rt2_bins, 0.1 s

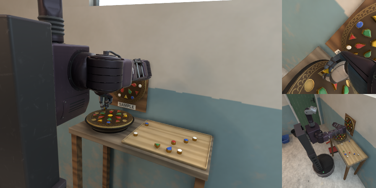R 496 93 75, 0 0 -100, 99 -11 0, 11, tips 13 27 105, 20 50 106, 6 50 105, -8 35 51, -18 34 46. Base. Camera -351 -411 422, 92 31 -25, 33 -94 7

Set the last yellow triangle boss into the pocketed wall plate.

0 128 128 127 128 128 128 255 129 128 128 128 128 128 128 128 128 128 128 128 128 128 128 128 128 128
